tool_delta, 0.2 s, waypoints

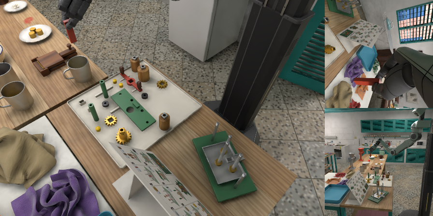R -290 376 627, -52 76 -39, 60 0 -80, 0, tips 20 43 148, 22 69 150, 8 54 76, -13 51 67. Base. Camera 823, 0 79 61, 100 0 0

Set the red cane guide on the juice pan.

R526545493501500503500t503511496i502489496m500500500r500501500 B500500500
